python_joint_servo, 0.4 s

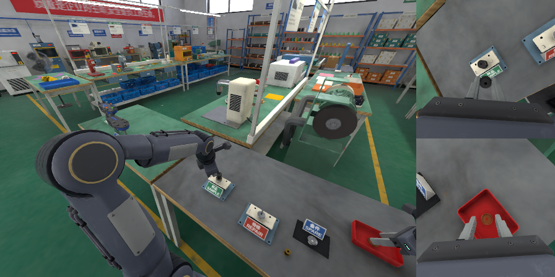R joints 13 45 -5 67 10 55 101, 623 -296 48, 24 35 -91, 83 -56 0, 43. L joints 7 0 -2 112 -23 44 142, 433 323 166, 37 2 -93, -58 -77 -25, 24. Torso joints 434. Base. Camera 43 53 666, 65 50 -57, 61 -79 0
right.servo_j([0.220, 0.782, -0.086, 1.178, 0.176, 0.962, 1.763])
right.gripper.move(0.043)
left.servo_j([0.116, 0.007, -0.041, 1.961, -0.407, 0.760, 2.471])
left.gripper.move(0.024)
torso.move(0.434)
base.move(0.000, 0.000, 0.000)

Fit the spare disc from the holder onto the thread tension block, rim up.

right.servo_j([0.111, 0.600, -0.077, 1.426, 0.145, 0.916, 1.814])
left.gripper.move(0.017)
